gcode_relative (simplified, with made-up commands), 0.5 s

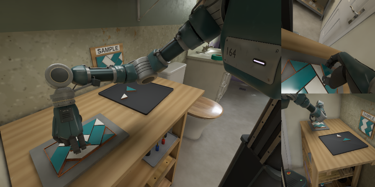R 511 -33 71, 10 -12 -99, -45 88 -16, 28, tips 15 25 124, 23 69 125, 7 69 125, -10 43 56, -22 41 51. Base. Camera 294 263 424, 3 -87 -49, -100 -2 -1

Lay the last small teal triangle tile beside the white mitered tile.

G91 G1 X25.4 Y38.9 Z-7.4 A-0.4 B-0.9 C17.2 S13.6
M100 (thumb) -0.9 -3.2 1.9
M100 (index) 0.3 1.0 0.4
M100 (middle) 0.4 1.0 0.5
